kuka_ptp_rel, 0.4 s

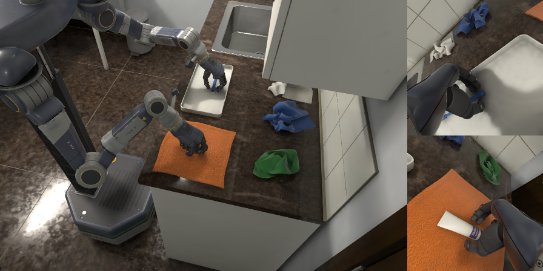R joints 16 34 -50 102 3 -94 39, 509 -77 930, 0 0 -100, 100 -4 0, 42, tips 15 18 125, 23 76 126, 6 75 125, -10 41 65, -22 39 59. L joints 63 49 -76 104 34 -77 27, 517 262 929, 0 0 -100, -100 -1 0, 27, tips 15 -25 124, 24 -68 125, 6 -67 125, -10 -40 66, -21 -39 59. Torso joints 604. Base. Camera 658 -655 1761, -11 61 -79, 97 23 3

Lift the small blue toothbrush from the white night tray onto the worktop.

R: PTP_REL {A1 -0.01, A2 0.03, A3 0.02, A4 -0.05, A5 0.03, A6 0.02, A7 -0.01}
R: GRIP(42.5)
L: PTP_REL {A1 -0.05, A2 0.02, A3 0.02, A4 -0.06, A5 0.01, A6 0.01, A7 0.00}
L: GRIP(13.3)
L: SET_thumb({thumb_x 0.0, thumb_y -4.0, thumb_z 0.2})
L: SET_index({index_x 0.0, index_y 4.6, index_z 0.0})
L: SET_middle({middle_x 0.0, middle_y 5.6, middle_z 0.0})
